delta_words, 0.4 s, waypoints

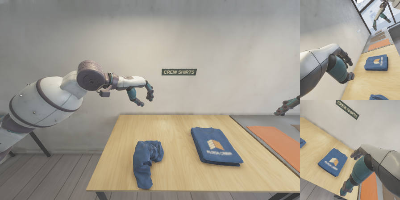R 600 267 309, 0 100 0, 0 0 100, 119, tips 21 -14 152, 30 130 154, 6 130 155. L -22 236 437, 36 90 26, -76 44 -47, 25, tips 20 -35 153, 31 -81 155, 5 -80 154. Base. Head 0 28. Camera 769, 0 47 88, 100 0 0

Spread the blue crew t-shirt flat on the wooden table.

R right 0t500500500 L left 3 down 110 near 12 tipnear 8 cw 4 tipleft 10 open 9t501505501i499495500m500495501 B500500500 E500500
